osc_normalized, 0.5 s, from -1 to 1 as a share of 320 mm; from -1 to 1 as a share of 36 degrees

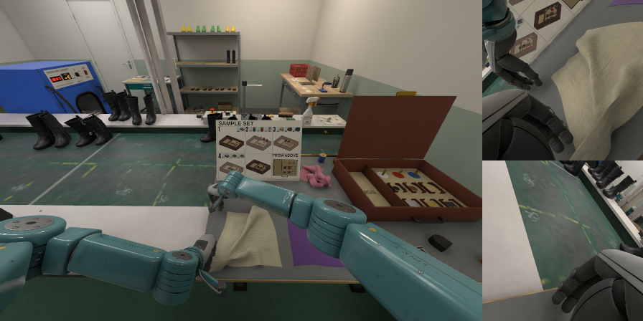R 556 100 24, 0 -1 -100, 79 62 -1, 26, tips 15 26 124, 21 67 126, 4 67 125. L 346 99 26, 0 0 -100, -100 9 0, 25, tips 15 -27 125, 21 -67 125, 4 -67 126. Base. Head 0 37. Camera 132 0 580, 80 0 -60, 0 -100 0

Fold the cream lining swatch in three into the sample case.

[0.004, -0.017, 0.091, 0.001, -0.002, 0.051, 0.37, -0.001, -0.006, 0.000, 0.000, 0.006, 0.000, 0.000, 0.006, 0.000, -0.003, -0.004, 0.086, -0.002, 0.000, -0.075, 0.38, 0.002, 0.007, 0.000, 0.000, -0.006, 0.000, 0.000, -0.006, 0.000, 0.000, 0.000, 0.000, 0.000, 0.000]
